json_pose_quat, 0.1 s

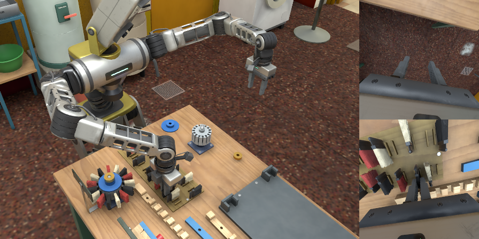R 500 -105 39, 0 0 -100, 100 -5 0, 8. L 441 420 186, 0 0 -100, -100 7 0, 50. Base. Camera 1052 -566 1010, -54 51 -67, 67 74 2
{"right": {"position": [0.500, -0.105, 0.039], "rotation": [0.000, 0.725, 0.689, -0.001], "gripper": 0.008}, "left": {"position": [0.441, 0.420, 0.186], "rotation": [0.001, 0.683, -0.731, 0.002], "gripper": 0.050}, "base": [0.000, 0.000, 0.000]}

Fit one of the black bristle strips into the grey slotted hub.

{"right": {"position": [0.500, -0.105, 0.051], "gripper": 0.000}}
